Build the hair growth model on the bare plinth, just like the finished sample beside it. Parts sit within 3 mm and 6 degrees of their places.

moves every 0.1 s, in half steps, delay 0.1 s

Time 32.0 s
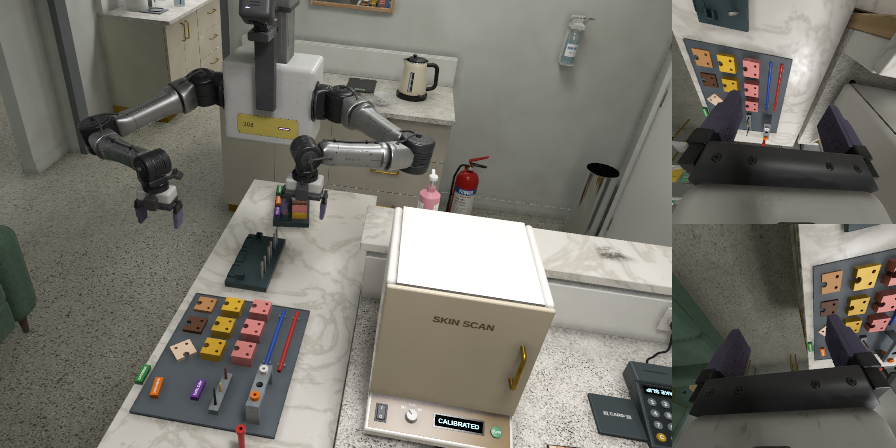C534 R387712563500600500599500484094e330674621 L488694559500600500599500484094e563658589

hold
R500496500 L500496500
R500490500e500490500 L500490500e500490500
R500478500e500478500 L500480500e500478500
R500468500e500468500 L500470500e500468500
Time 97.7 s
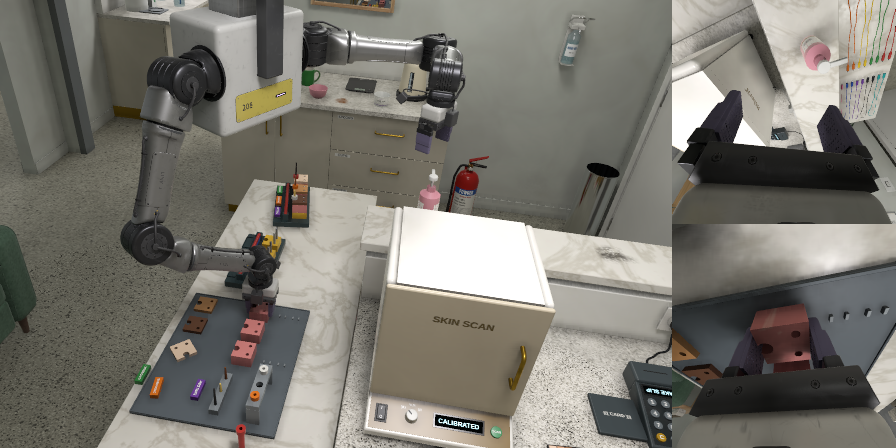C534 R460771541500600500599501485054e398685505 L569640565500600500562500579094e579604645

hold
R500490500
R499476501
R500456506e491488483
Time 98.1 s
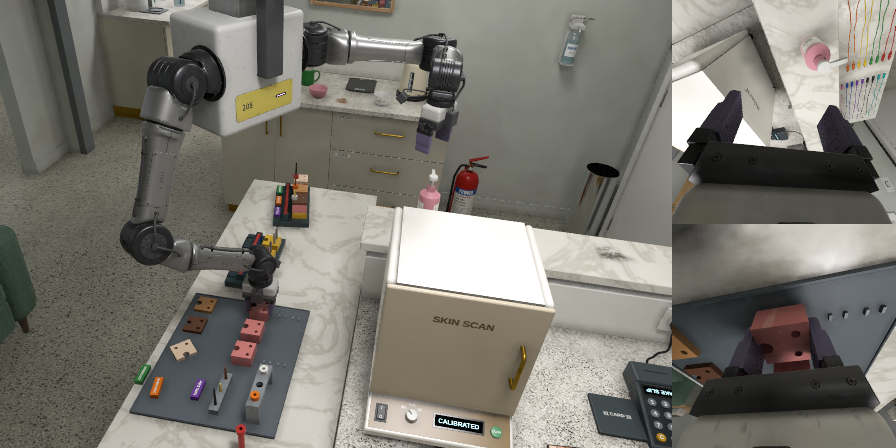C534 R460769541500600500599500485054e397685505 L569640565500600500562500579094e579604646

R500438514e491488483
R500426537e493496496
R499424561e496506513
R501438582e505518532
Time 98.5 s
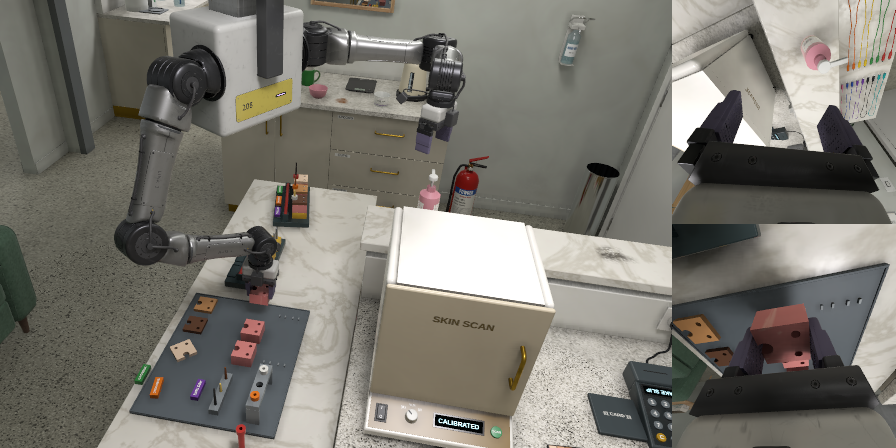C534 R459753549500600500599500485054e395684504 L569640565500600500562500579094e579604646

R501454596e513526549
R501468605e518530562
R500478606e519530572
R500484606e521528576
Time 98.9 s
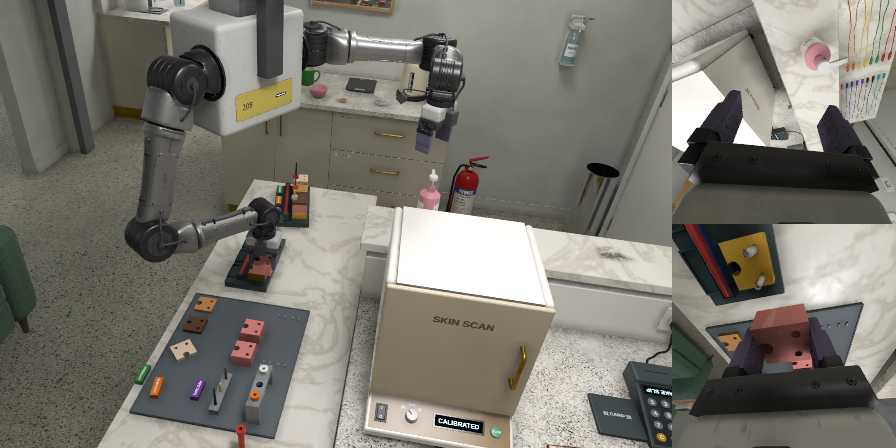C534 R459746568500600500599500485054e398688513 L569640565500600500562500579094e579604645

R500486609e522526578
R501486607e522522580
R501486607e522516583
R501488607e522512586
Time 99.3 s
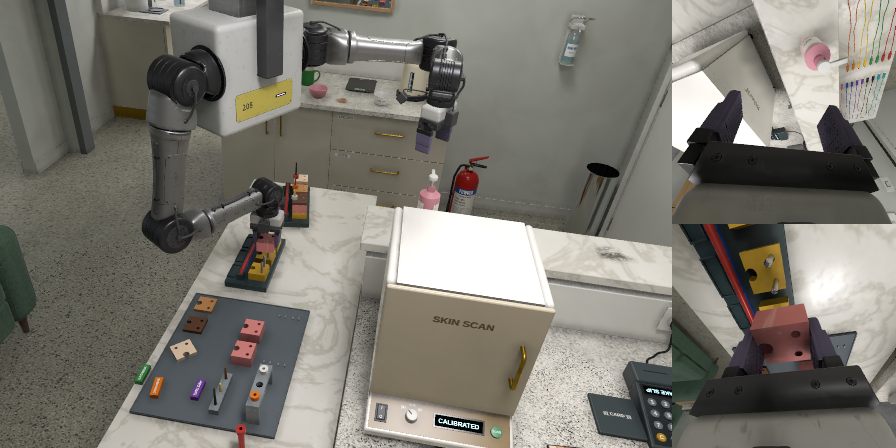C534 R459743594500600500599501485054e404695535 L569640565500600500562500579094e579604645

R501492605e521508585
R500498595e519504578
R500504583e518500568
R499516564e513498549
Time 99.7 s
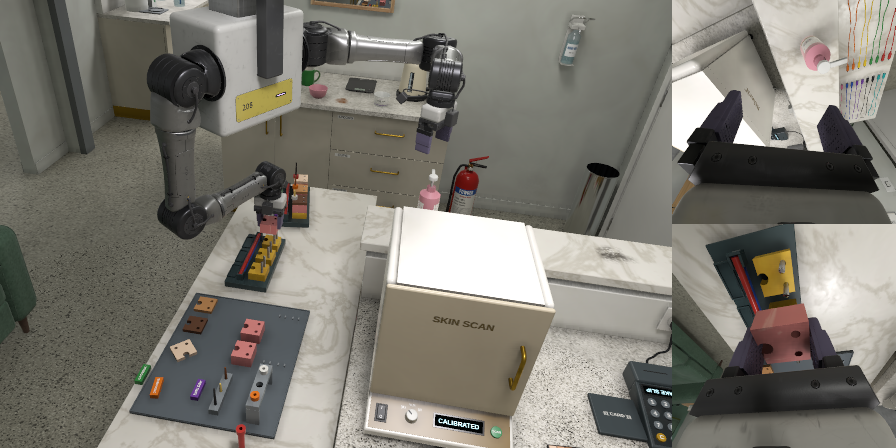C534 R459742614500600500599500485054e407696549 L569640565500600500562500579094e579604645

R500524542
R500522520
R499516507
hold
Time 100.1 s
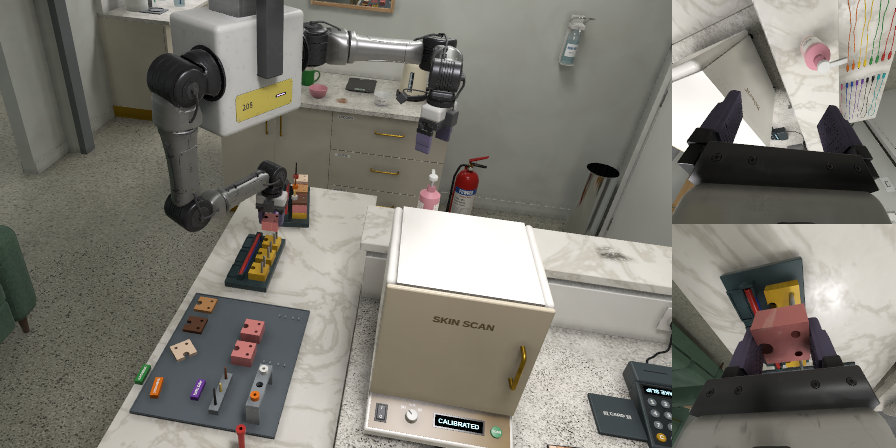C534 R459747622500600500599500485054e410695557 L569640565500600500562500579094e579604645

R500502500
hold
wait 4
R501506499
R501512499
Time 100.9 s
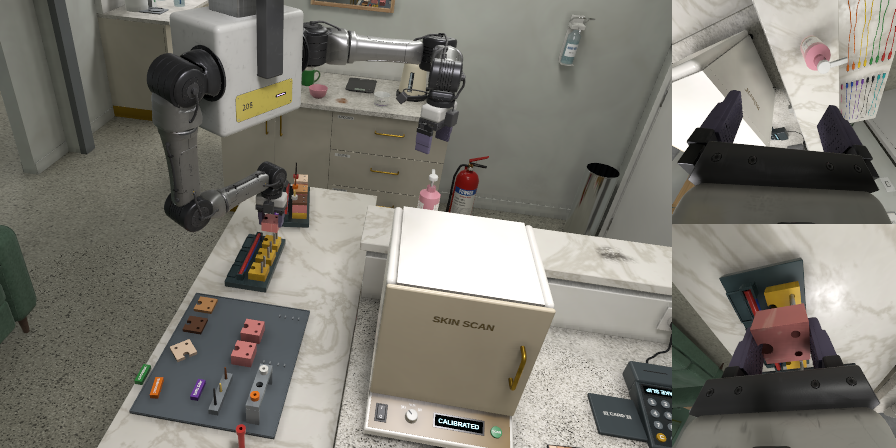C534 R459747622500600500599500485054e410695557 L569640565500600500562500579094e579604646

R501516499
R500518500
R500526500
R500536500
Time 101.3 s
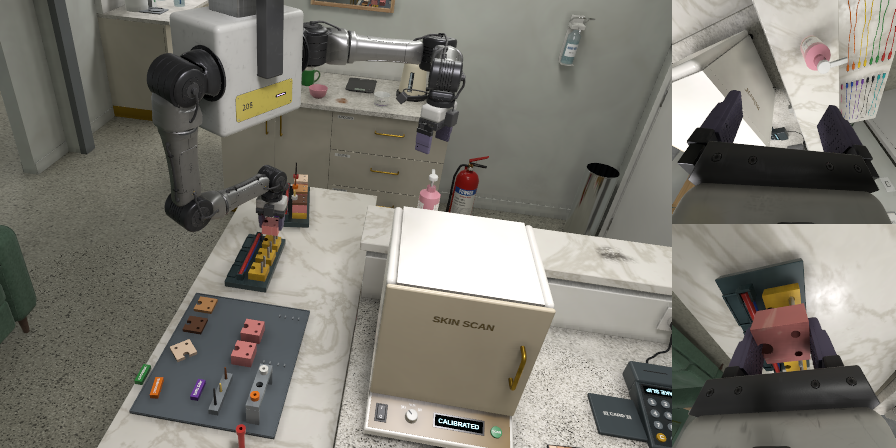C534 R460751622500600500599500485054e410695557 L569640565500600500562500579094e579604646

R500538500e510500498
R500534500
R500524500
R500516500
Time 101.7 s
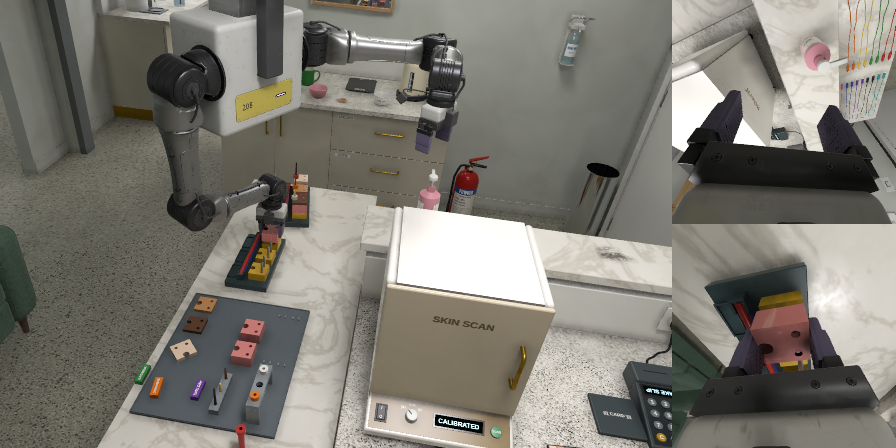C534 R460759621500600500599500485054e412695558 L569640565500600500562500579094e579604645

hold
R500500500
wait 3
R500502500500500500510
R500502500500500500508
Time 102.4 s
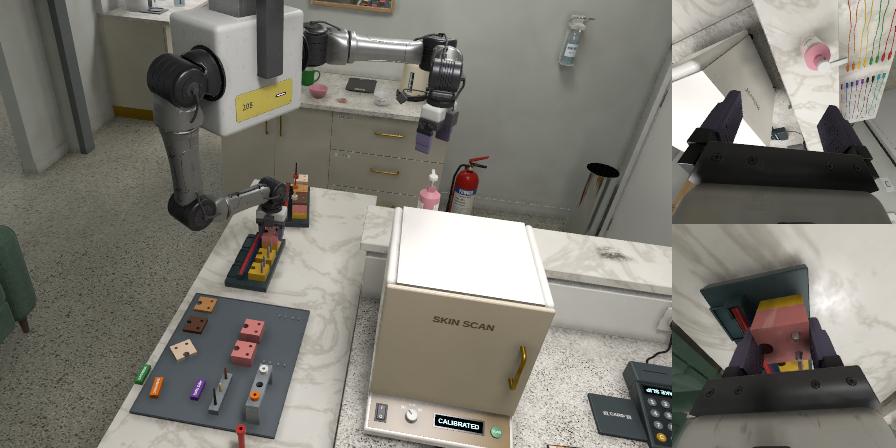C534 R459761621500600500599500485054e412695558 L569640565500600500562500579094e579604645

hold
hold
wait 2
R500498500
hold
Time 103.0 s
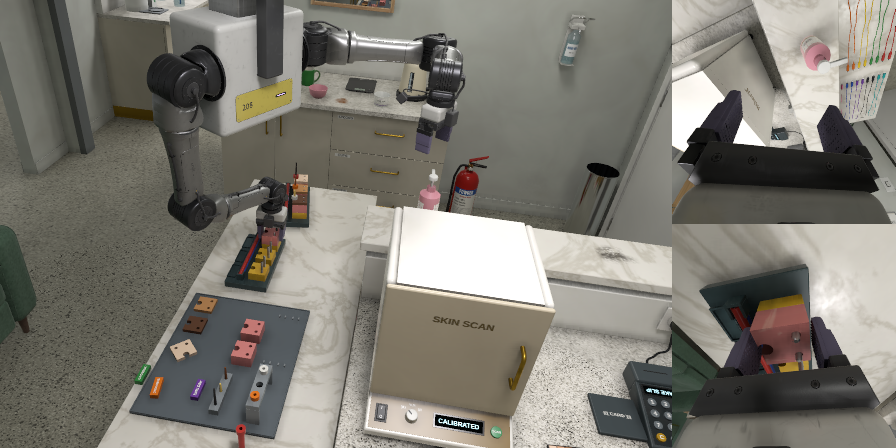C534 R459761621500600500599500485062e412695558 L569640565500600500562500579094e579604646

hold
hold
R500490500
R500476497
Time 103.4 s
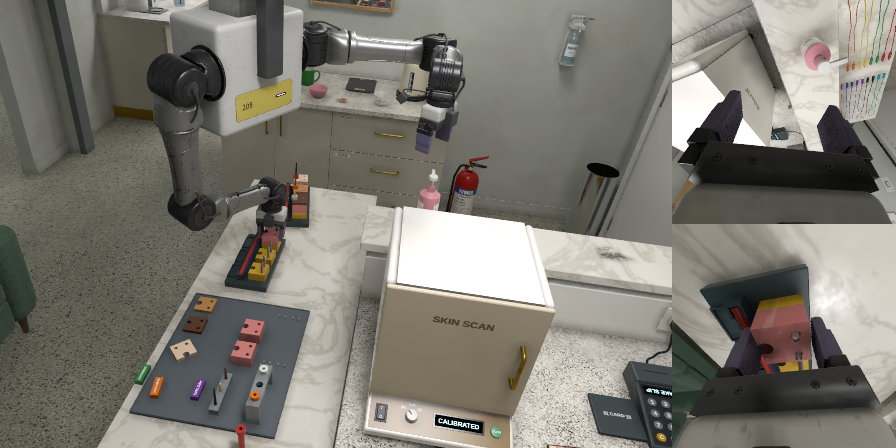C534 R459760621500600500599500485062e411695558 L569640565500600500562500579094e579604646

R500460489
R500448472e488502469
R496458438e484504442
R496476407e478502420
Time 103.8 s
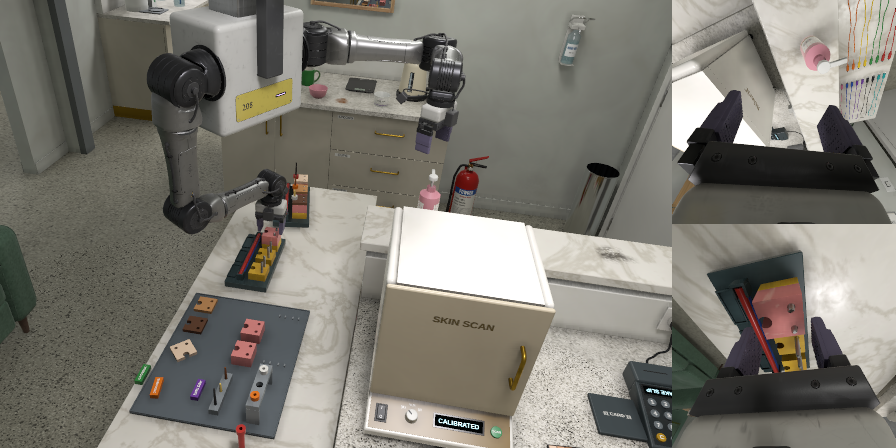C534 R459751617500600501599500485062e409695555 L569640565500600500562500579094e579604646

R496492390e474498410
R497502388500500500506e474492410
R497506388e475486411
R496506390e475482414
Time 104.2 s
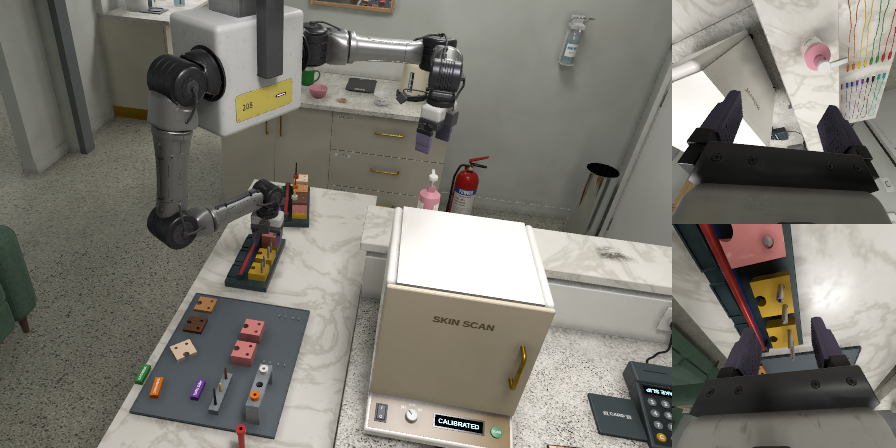C534 R459750594500600501599500485062e404695536 L569640565500600500562500579094e579604646

R496508390e476478415
R496508390e476474418
R496508390499500499500e478470422
R496508390e478466425
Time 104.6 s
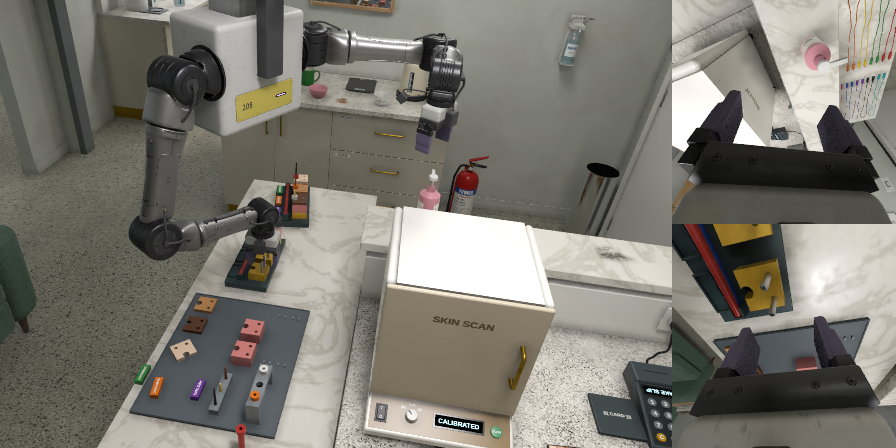C534 R458751566500600500599500485068e398688513 L569640565500600500562500579094e579604646

R496508390e479464430
R496508390e481462434
R497510391e482462438
R496512395e485462446
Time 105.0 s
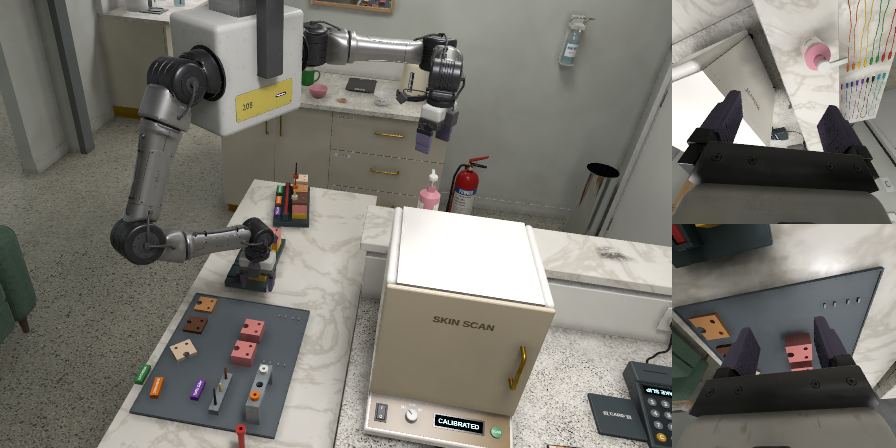C534 R457753545500600500599500485068e394682501 L569640565500600500562500579094e579604646

R496516404e488466455
R496522415
R498526436
R498528456
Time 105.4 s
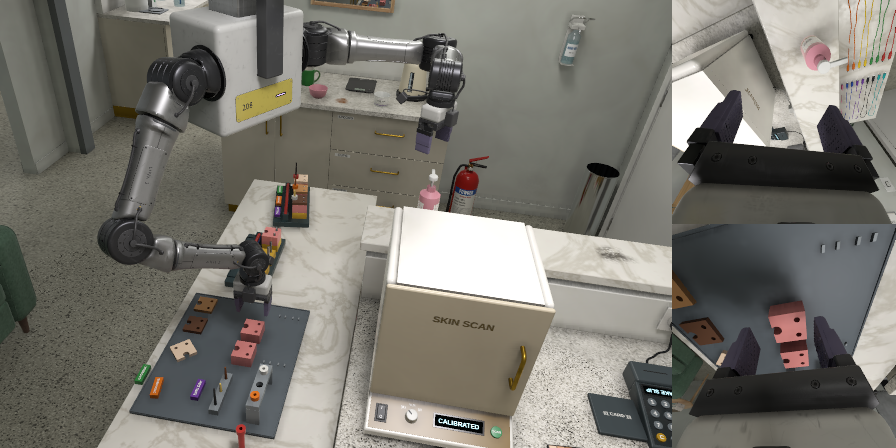C534 R456757524500600500599500485068e391675491 L569640565500600500562500579094e579604646

R498526476
R501518490
R501510499
hold
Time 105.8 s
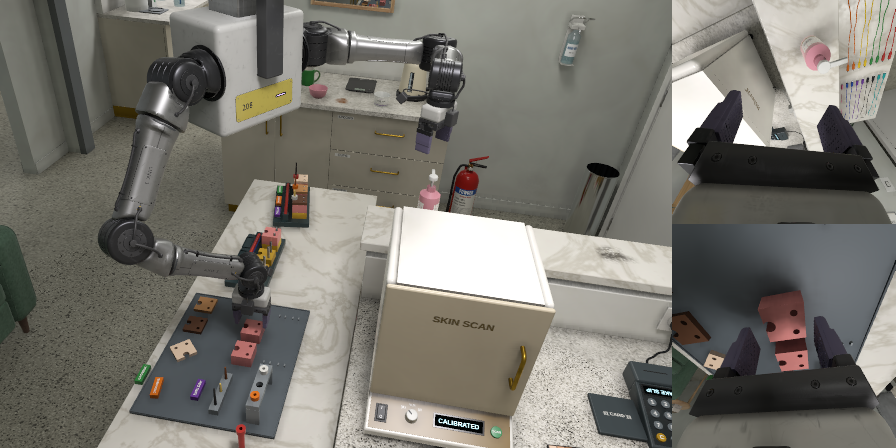C534 R456762520500600500599500485068e392674491 L569640565500600500562500579094e579604645

hold
hold
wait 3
R500508500500498500500
R500520500
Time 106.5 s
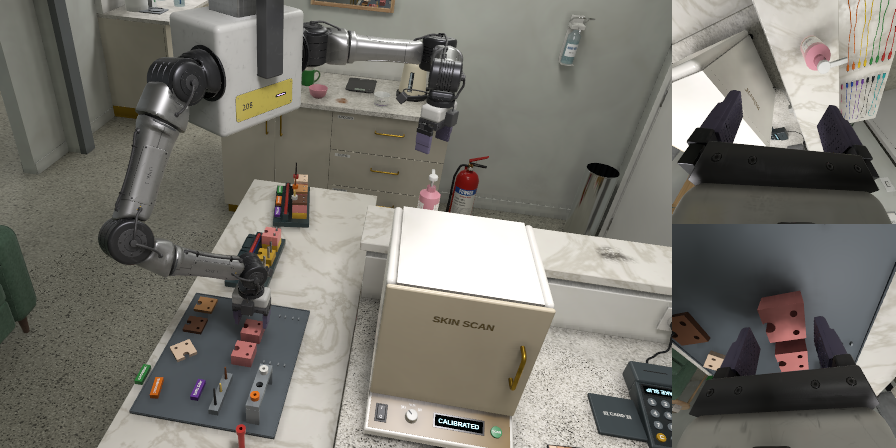C534 R456762520500600500599500485068e392674491 L569640565500600500562500579094e579604645

R500532500499500501500
R499538501
R499532501
R500520500
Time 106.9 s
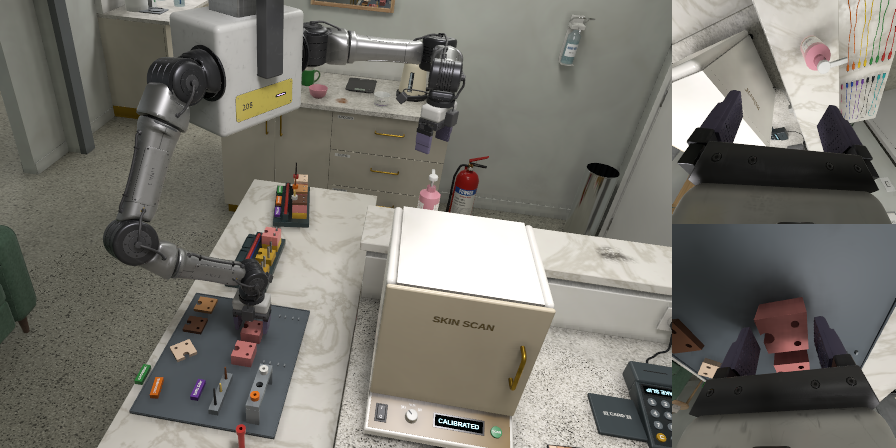C534 R456768520500600500599500485068e394677493 L569640565500600500562500579094e579604645

hold
R500502500
R500500500500500500477
R500500500
hold
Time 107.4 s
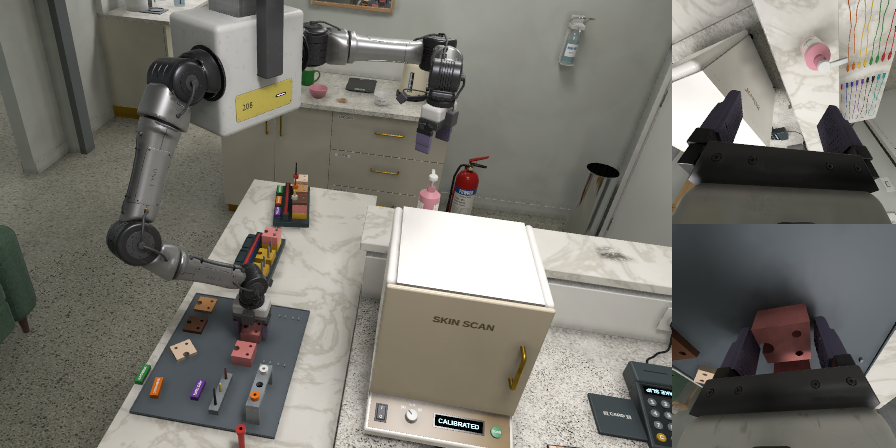C534 R456771520500600500599500486068e395678494 L569640565500600500562500579094e579604645

hold
hold
hold
hold
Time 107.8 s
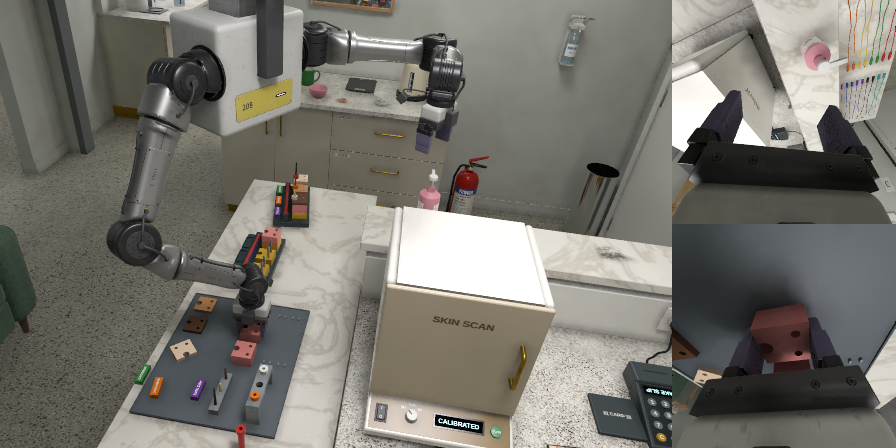C534 R456771520500600500599500486054e395678494 L569640565500600500562500579094e579604645

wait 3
R500490500e501494490
R499478501
R500460508
R502446527
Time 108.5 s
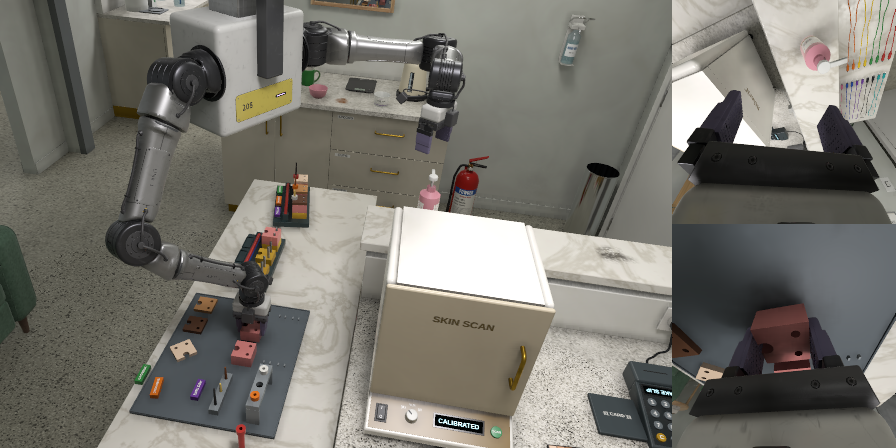C534 R456769520500600499599500486054e394677493 L569640565500600500562500579094e579604646

R502442552
R499444575
R500454592e502518527
R501464599e510526535
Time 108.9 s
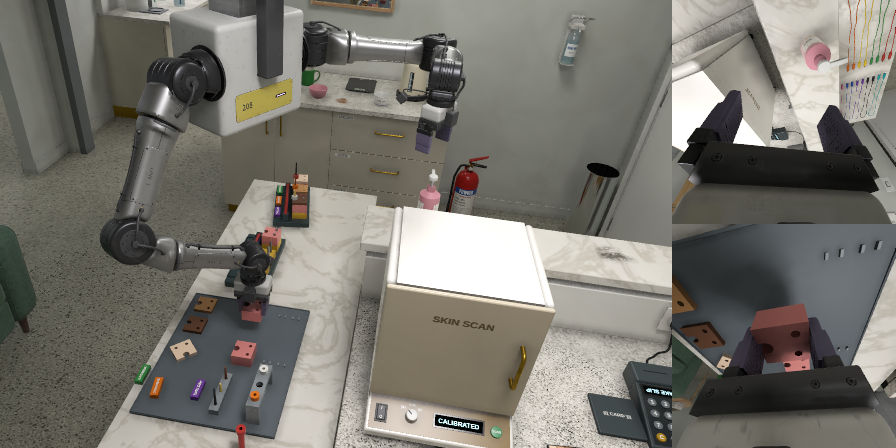C534 R456756530500600500599500486054e392677494 L569640565500600500562500579094e579604645

R503472603e512532548
R500476606e513534555
R501478605e515534559
R503478603503500500500e516534563
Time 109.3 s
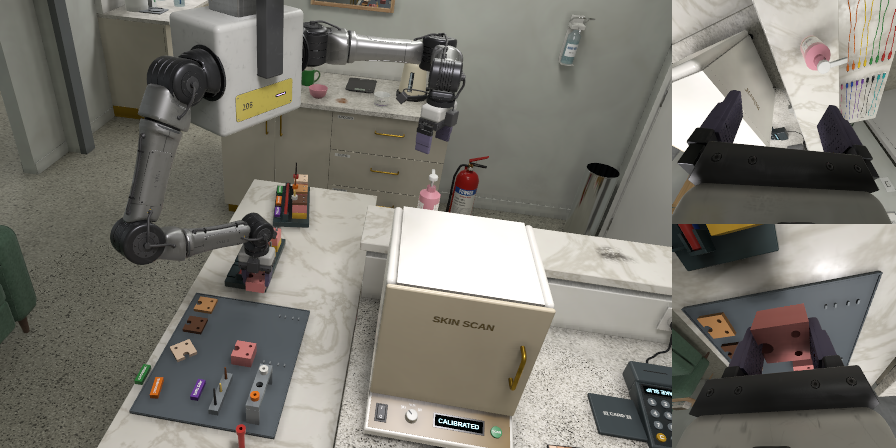C534 R456750553500600500599500486054e394683504 L569640565500600500562500579094e579604645

R501478602e518532568
R500478603e519530572
R500480603e521526576
R501484602e521522576
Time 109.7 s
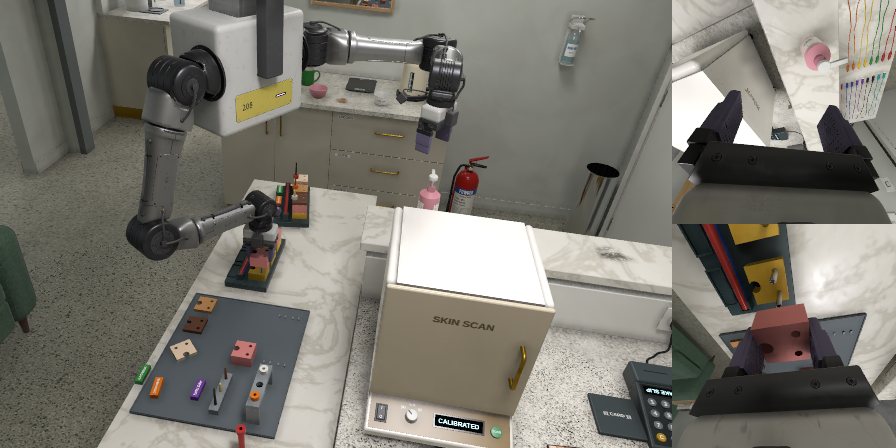C534 R456745576500600501599500486054e398690519 L569640565500600500562500579094e579604645

R500492592e519518572
R501500579e516512563
R501512559e512508548
R500520540e509504534
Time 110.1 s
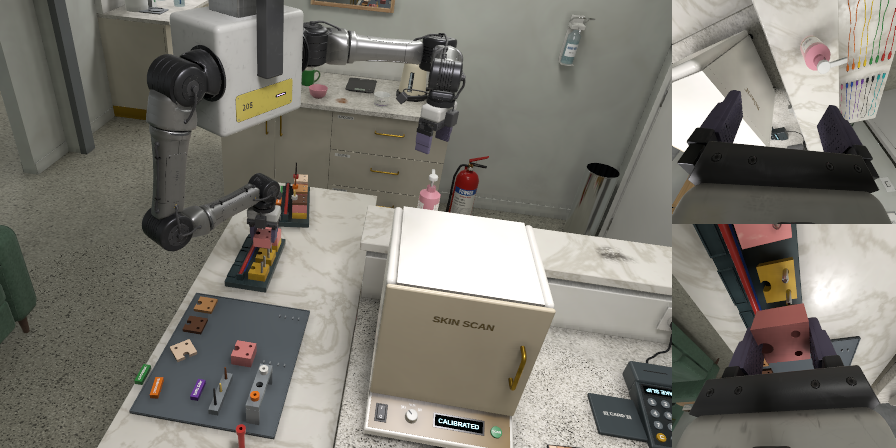C534 R456743596500600500599500486054e402694535 L569640565500600500562500579094e579604645

R499520521e503502517
R499516507e503500506
hold
R500502497
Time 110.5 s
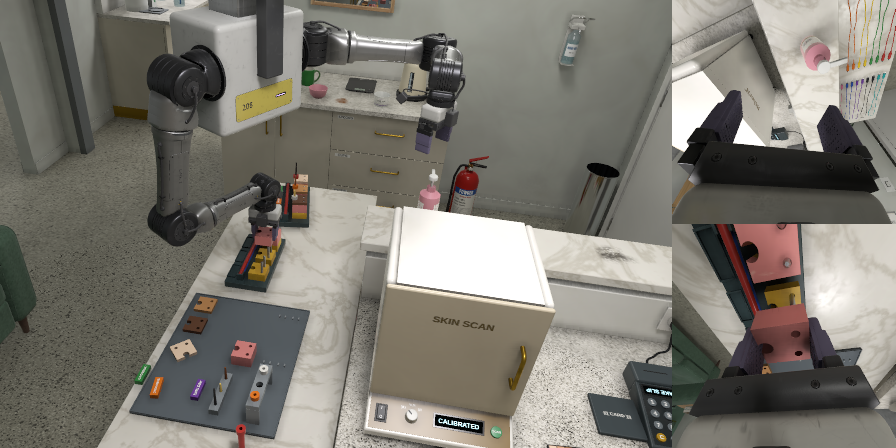C534 R456747602500600501599500486054e404695540 L569640565500600500562500579094e579604645

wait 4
R500500500
hold
hold
R501504501499502499500
R503510503
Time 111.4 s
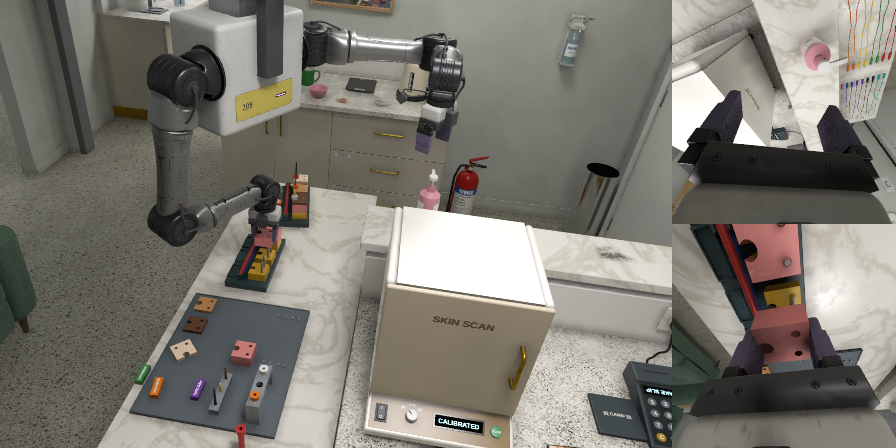C534 R456748602500600501599500486054e404695539 L569640565500600500562500579094e579604646

R501514501
R500518500499500501500
R499528499
R500536500
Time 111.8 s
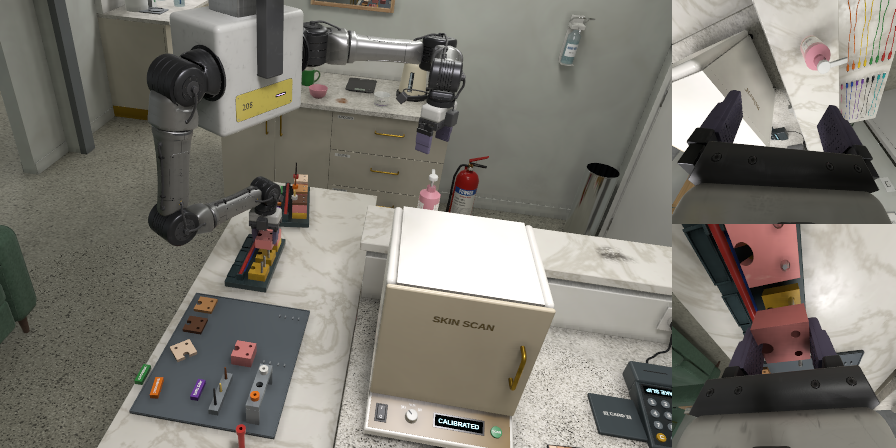C534 R456752602500600499599500485054e404695541 L569640565500600500562500579094e579604646

R500536500
R500534500e508502500
R500524500
R500514500
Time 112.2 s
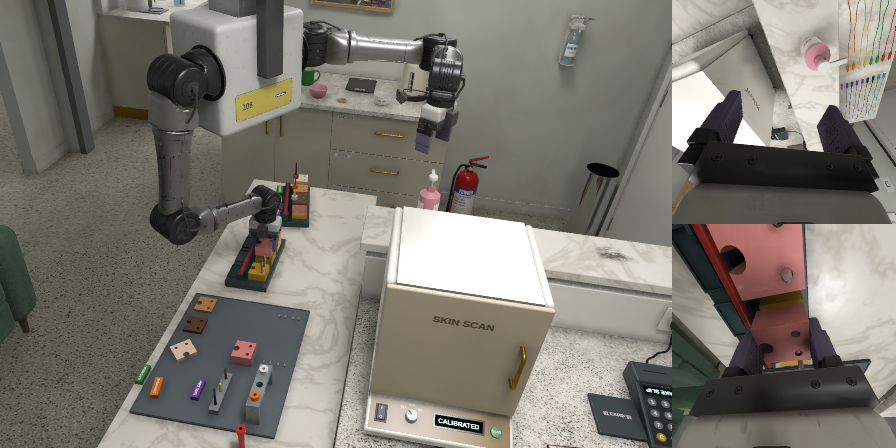C534 R456759602500600499599500485054e405695541 L569640565500600500562500579094e579604645

R500506500
hold
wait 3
R500502500500500500510
R500502500500500500508
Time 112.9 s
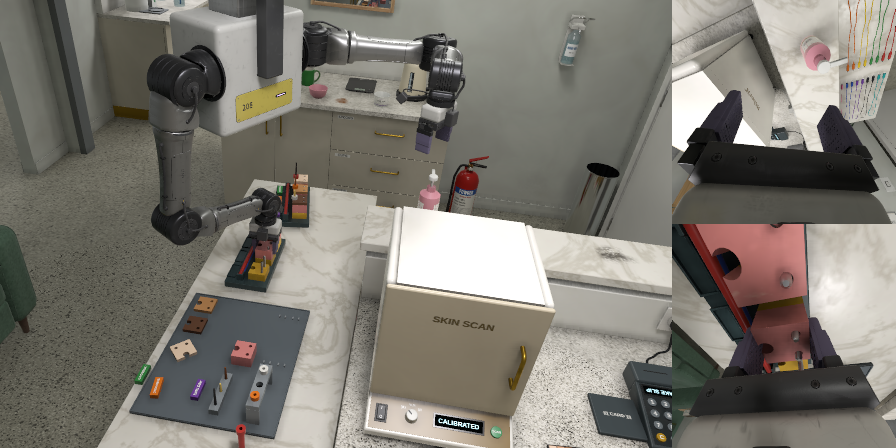C534 R457761602500600500599500485054e405695541 L569640565500600500562500579094e579604645

hold
hold
hold
hold
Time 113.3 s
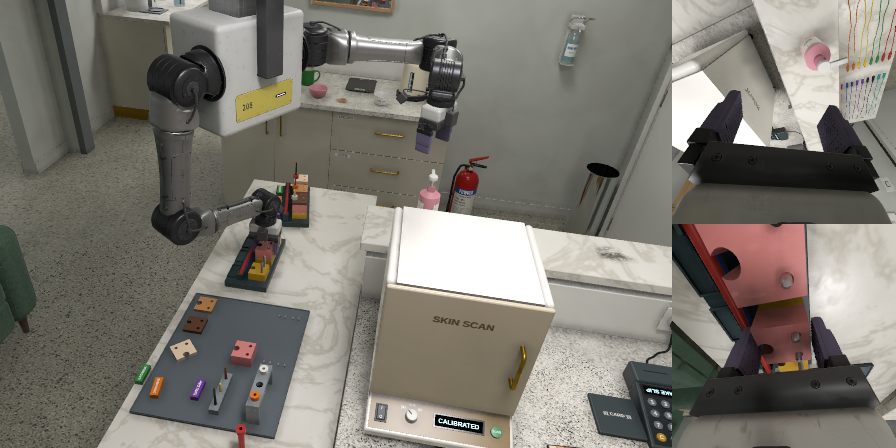C534 R456761602500600500599500485062e405695542 L569640565500600500562500579094e579604645

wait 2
R500490500
R500478497
R500464492
R500452480
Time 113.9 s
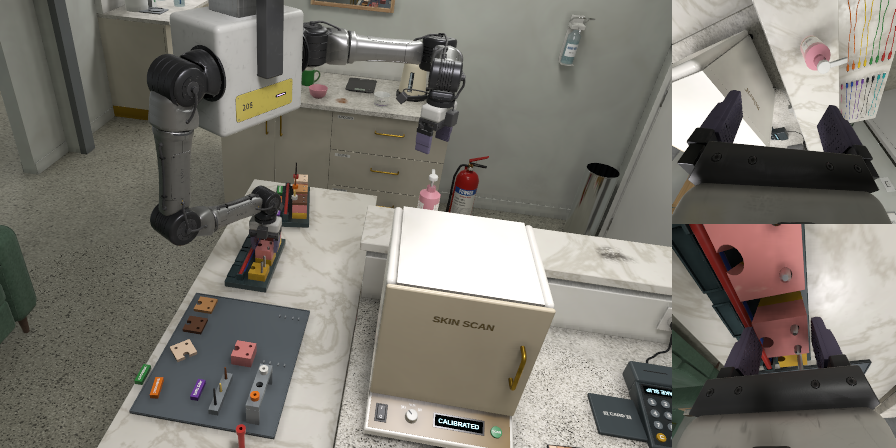C534 R457757601500600500599500485062e405695541 L569640565500600500562500579094e579604645

R498458451e488494452
R496474418e484488428
R496488398e478482420
R496496395500500500506e476478418
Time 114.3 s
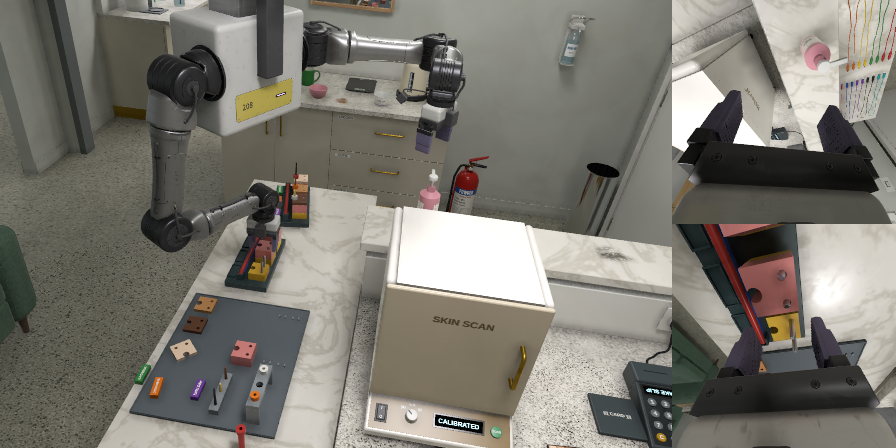C534 R456750588500600500599500485062e402694531 L569640565500600500562500579094e579604646

R496502398e476476421
R497506397e478472425
R496508398e478468428
R496508398e481466431
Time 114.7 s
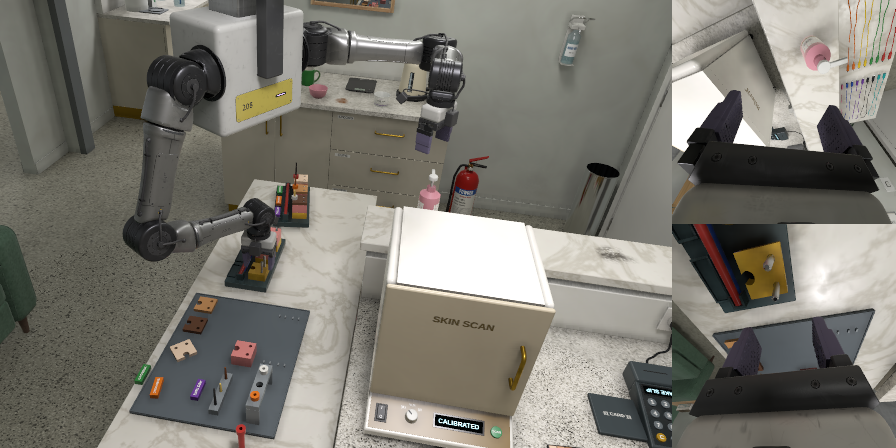C534 R455750566500600500599500485068e396688514 L569640565500600500562500579094e579604646

R496506398e481464434
R497506397e481460437
R497506397e482460441
R496508398500498500500e484460445
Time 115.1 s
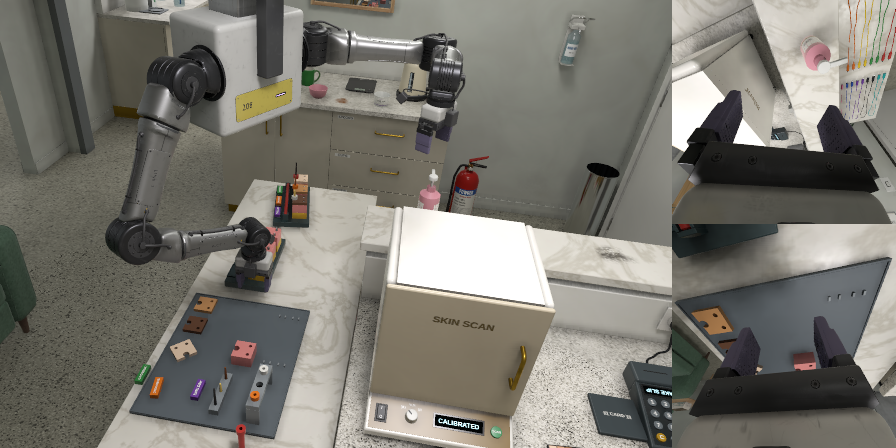C534 R455751543500600500599500485068e392680499 L569640565500600500562500579094e579604646

R496508398e485458449
R496508398e487458453
R496510398
R496512401
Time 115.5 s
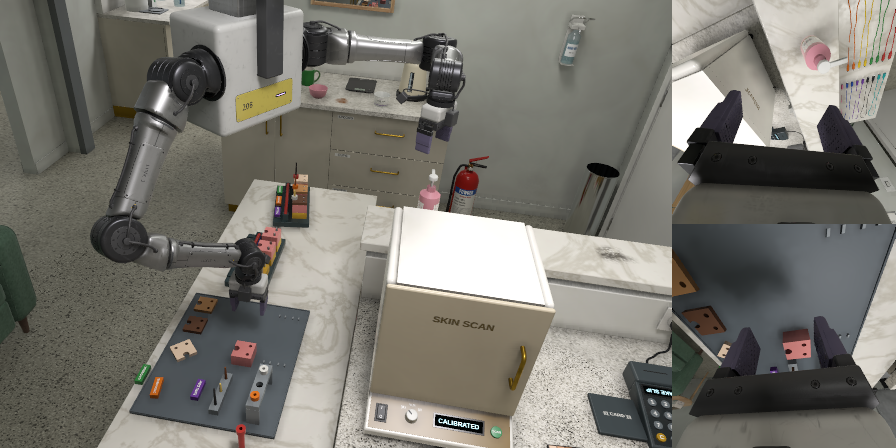C534 R454754517500600500599500486068e389669486 L569640565500600500562500579094e579604646

R495516414
R498520428
R498526448
R498528465
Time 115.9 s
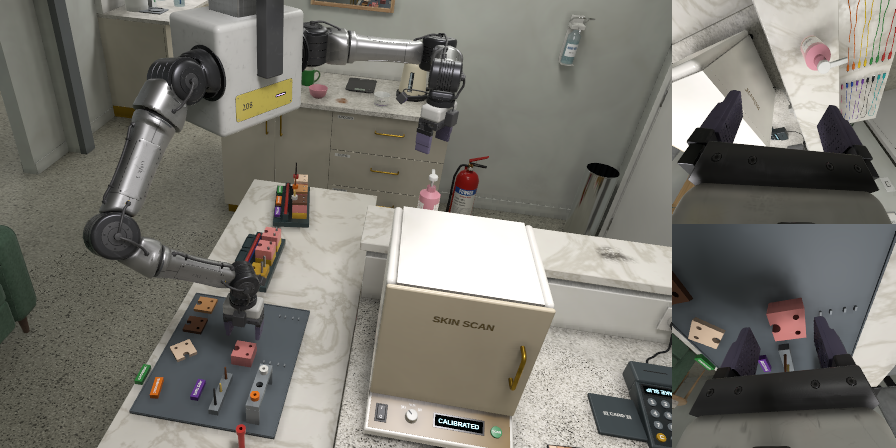C534 R453757502500600500599500485068e388666482 L569640565500600500562500579094e579604646

R500522480
R501516493
R501508499
hold
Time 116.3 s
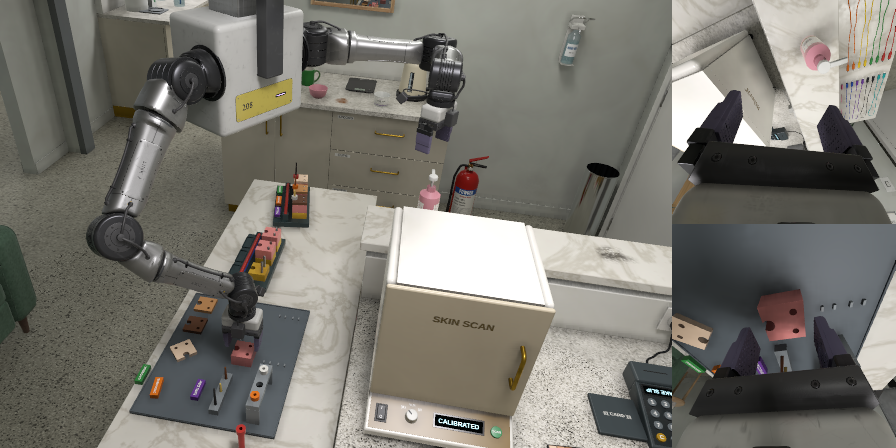C534 R453762498500600500599500486068e390667483 L569640565500600500562500579094e579604646

hold
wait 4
R500510500
R499522501
R499534501e513512507
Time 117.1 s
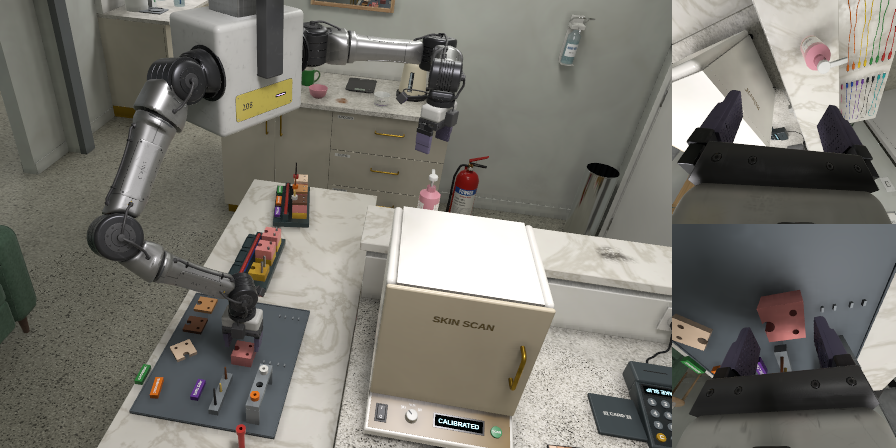C534 R453763498500600500599500486068e390668484 L569640565500600500562500579094e579604645

R499538501
R500530500
R500520500
R500510500
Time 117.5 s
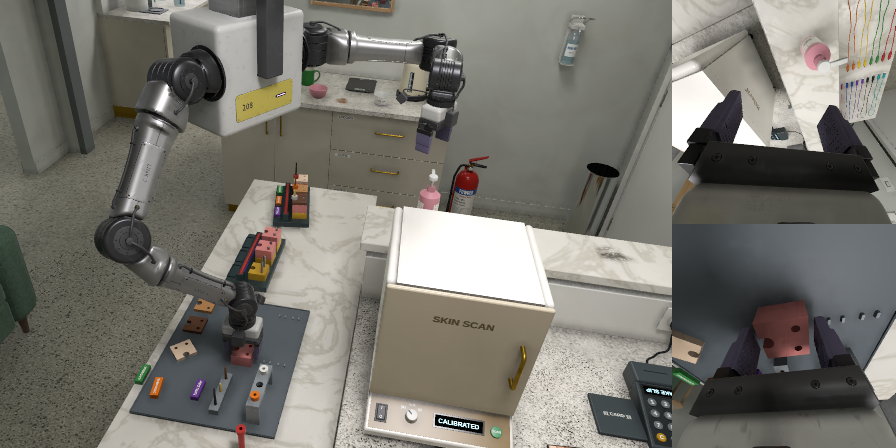C534 R453770499500600500599500486068e393671486 L569640565500600500562500579094e579604645

hold
hold
R500500500500500500477
hold
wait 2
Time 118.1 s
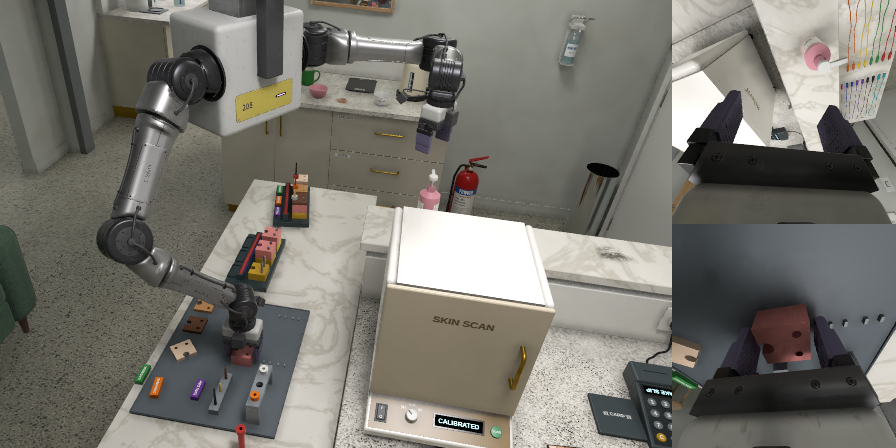C534 R453771499500600500599500486068e393671486 L569640565500600500562500579094e579604645

hold
hold
hold
hold
